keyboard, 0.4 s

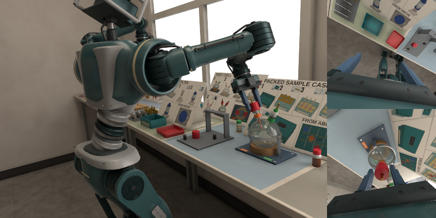R 349 259 1024, 22 91 -36, 93 -9 35, 46. L -105 69 1374, 0 100 0, 72 0 -70, 110. Base. Camera 448, -2 23 97, 100 9 0

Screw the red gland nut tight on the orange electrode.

R> r1 k10 q42 j16
